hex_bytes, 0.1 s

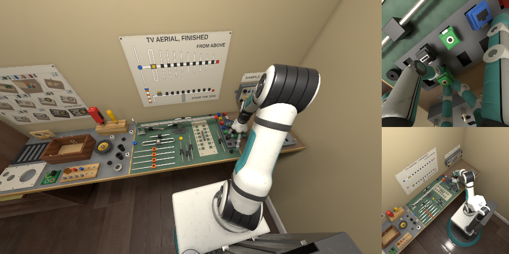R 307 718 525, 0 100 -1, 99 0 15, 18, tips 0 -19 145, 104 -34 137, 6 15 144, -5 16 144, -106 -35 135. Base. Camera 758, 0 77 64, 100 0 0

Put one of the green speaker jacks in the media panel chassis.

7FC812758800800800E6A80080080080080080080080080080080080080D803804800800800
